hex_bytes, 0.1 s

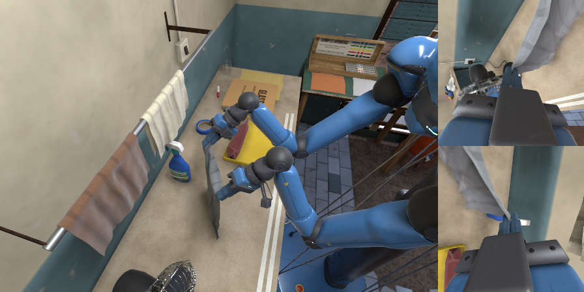R -54 661 598, -68 69 -24, -69 -72 -9, 6. L 3 664 377, -71 69 -10, 66 71 24, 2. Base. Camera 1845, -1 75 66, 100 1 0

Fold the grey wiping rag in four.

7F779A80B800800800FFF7F987780C800800800FFF800800800
